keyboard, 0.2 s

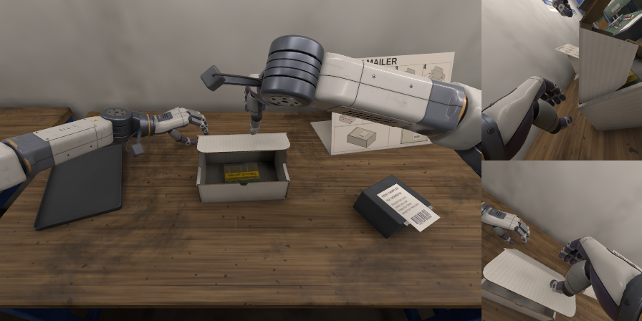R 26 297 432, -9 97 22, -6 -22 97, 50, tips 15 14 124, 21 80 125, 4 79 125, -13 80 122, -28 82 109. L -130 451 556, 52 81 29, -75 59 -31, 34, tips 15 -22 124, 21 -71 125, 4 -72 126, -13 -72 121, -27 -74 110. Base. Head 0 45. Camera 548, 0 71 71, 100 0 0

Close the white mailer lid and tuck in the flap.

R> a23 f5 s1 L> d43 f13 w10 e5 l1
